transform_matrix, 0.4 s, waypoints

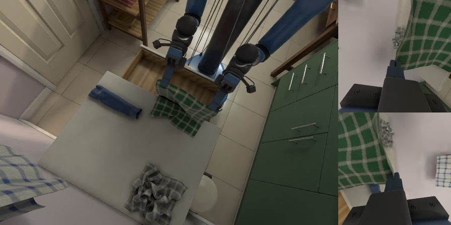R 580 -153 990, 92 7 -37, 37 3 93, 2. L 582 49 990, 92 -11 -38, -38 4 -92, 2. Base. Camera 845 -55 1521, -30 -6 -95, -43 90 8
right matrix: -0.079 0.373 0.925 0.580 0.997 0.031 0.073 -0.153 -0.002 0.927 -0.374 0.990; gripper: 0.002
left matrix: -0.117 -0.378 0.918 0.582 -0.993 0.040 -0.109 0.049 0.004 -0.925 -0.380 0.990; gripper: 0.002
base: 0.000 0.000 0.000

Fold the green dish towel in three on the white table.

right matrix: -0.073 0.401 0.913 0.602 0.997 0.028 0.067 -0.153 0.001 0.916 -0.402 0.971
left matrix: -0.109 -0.405 0.908 0.605 -0.994 0.037 -0.103 0.048 0.008 -0.913 -0.407 0.971; gripper: 0.000
